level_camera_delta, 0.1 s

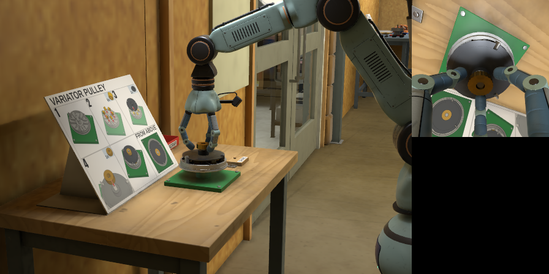R -7 385 1521, 0 100 0, -43 0 -91, 44, tips 0 -30 146, 26 15 147, -26 16 146. Base. Camera 486, 0 23 97, 100 0 0

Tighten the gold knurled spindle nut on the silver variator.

R500500500500445500501t500500500i500500500m500500500
